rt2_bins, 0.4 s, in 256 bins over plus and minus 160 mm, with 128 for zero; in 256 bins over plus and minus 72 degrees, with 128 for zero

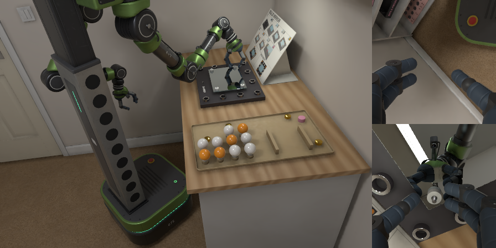R 659 -185 860, 0 0 -100, -47 88 0, 32, tips 0 -27 146, 12 22 147, -12 21 147. L 164 220 681, 39 0 -92, -92 0 -39, 46, tips 0 32 145, 12 -31 147, -12 -30 147. Base. Camera -439 -1171 1594, 46 65 -61, 75 -65 -12

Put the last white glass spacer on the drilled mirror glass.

0 122 112 147 128 128 124 195 128 131 128 128 128 128 128 129 128 128 128 128 128 128 128 163 128 128 128 128 128 128 128 128 128 128 128 128
